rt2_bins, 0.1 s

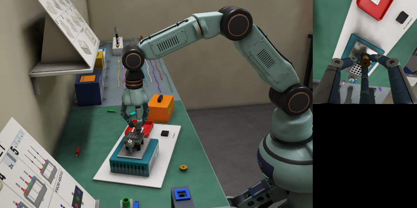R 544 17 943, 1 -1 -100, -94 35 -1, 24, tips 0 -20 147, 18 11 147, -17 9 147. Base. Camera 558 987 1469, -8 -90 -42, -99 11 -4

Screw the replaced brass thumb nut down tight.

0 128 128 128 128 128 128 215 128 130 128 127 127 127 130 126 127 128 128 128
